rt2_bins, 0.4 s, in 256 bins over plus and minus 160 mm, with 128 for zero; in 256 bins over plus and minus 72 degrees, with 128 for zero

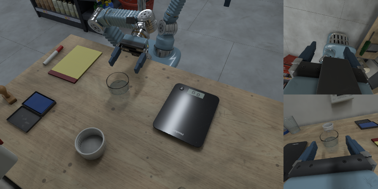R 217 -561 1002, 7 -97 -23, -100 -7 0, 94. L 425 202 942, 0 0 -100, 0 -100 0, 94. Camera 546 -964 1471, -34 52 -78, 87 49 -6

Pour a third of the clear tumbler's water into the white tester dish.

0 136 90 102 127 128 128 0 128 128 128 128 128 128 0
